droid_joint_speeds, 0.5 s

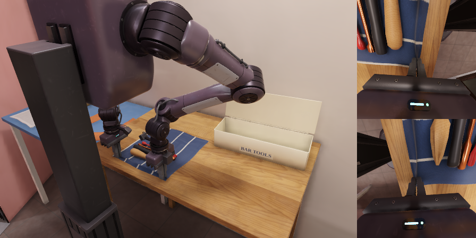R joints 53 23 -120 111 -58 -47 82, 168 -68 14, 0 0 -100, 100 4 0, 3. L joints 53 52 -125 121 -34 -49 51, 157 186 14, 0 0 -100, -100 -3 0, 2. Torso joints 928. Base. Camera -359 -604 659, 68 56 -48, 62 -78 -5

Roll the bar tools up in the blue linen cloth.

[0.04, 0.03, 0.09, 0.14, -0.22, 0.01, 0.19, 1.00, 0.06, 0.08, 0.07, 0.16, -0.21, -0.03, 0.13, 0.98, 0.001, 0.000, 0.000, 0.000]
